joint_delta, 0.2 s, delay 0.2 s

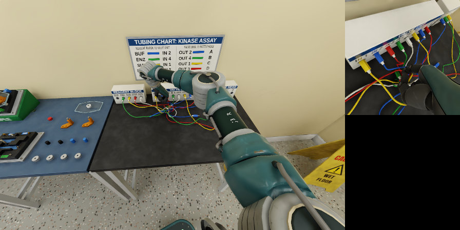R joints 88 21 -100 47 -99 88 -64, 700 -191 94, 0 34 -94, 1 -94 -34, 0, tips 32 78 95, 29 110 121, 5 40 64, -10 38 59, -22 38 54. Torso joints 725. Base. Head -24 46. Camera 129 -36 597, 63 -28 -72, -40 -91 0

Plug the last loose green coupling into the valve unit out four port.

R490496498492497490499500t500500500i500500500m501500500r500500500l500500500 B500500500
